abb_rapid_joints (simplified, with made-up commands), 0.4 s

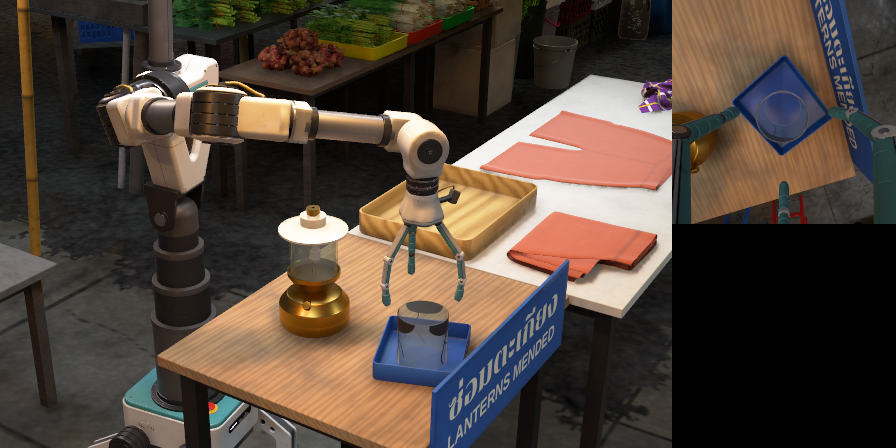R joints 113 30 -116 75 110 -79 97, 707 -226 170, 0 0 -100, 53 -85 0, 142, tips 0 -77 200, 67 38 200, -68 39 200. Torso joints 326. Base. Camera 1297 -1847 1092, -39 82 -42, 90 43 0
MoveAbsJ [112.9,30.2,-116.3,75.4,110.3,-79.3,97.2], v10, fine, tool0;
g_MoveTo 142.1;
Set_thumb [0.0,-77.1,199.5];
Set_index [66.5,38.4,200.0];
Set_middle [-68.0,39.2,200.2];
Set_torso [326.2];
Set_base [0.0,0.0,0.0];

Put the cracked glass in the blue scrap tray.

MoveAbsJ [120.4,37.3,-114.5,76.5,112.1,-88.4,92.0], v300, fine, tool0;
g_MoveTo 160.2;
Set_thumb [0.0,-85.7,199.5];
Set_index [74.4,42.7,199.5];
Set_middle [-75.3,43.4,199.6];
Set_base [0.0,-0.1,0.0];
